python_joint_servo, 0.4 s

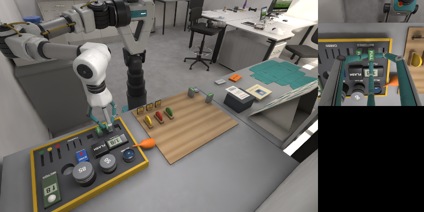R joints 77 72 -77 122 87 -91 -12, 483 -350 74, -4 3 -100, 48 88 1, 23, tips 0 -18 200, 17 10 200, -14 9 199. Torso joints 317. Base. Camera 979 -419 598, -63 41 -65, 51 86 5
arm.servo_j([1.344, 1.252, -1.336, 2.124, 1.516, -1.590, -0.208])
arm.gripper.move(0.023)
arm.move_thumb(0.000, -0.018, 0.200)
arm.move_index(0.017, 0.010, 0.200)
arm.move_middle(-0.014, 0.009, 0.199)
torso.move(0.317)
base.move(0.000, 0.000, 0.000)

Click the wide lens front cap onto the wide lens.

arm.servo_j([1.414, 1.149, -1.324, 2.226, 1.572, -1.659, -0.028])
arm.gripper.move(0.055)
arm.move_thumb(0.000, -0.035, 0.200)
arm.move_index(0.031, 0.018, 0.200)
arm.move_middle(-0.030, 0.017, 0.200)
